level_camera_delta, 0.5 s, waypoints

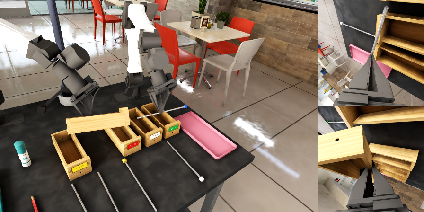R -198 452 558, 65 72 -23, -37 57 73, 6. L 44 453 637, 46 83 -31, -38 50 78, 3. Camera 1402, 5 56 83, 100 -9 0

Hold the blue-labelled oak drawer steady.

R500500499500500500494 L480503484496505508497
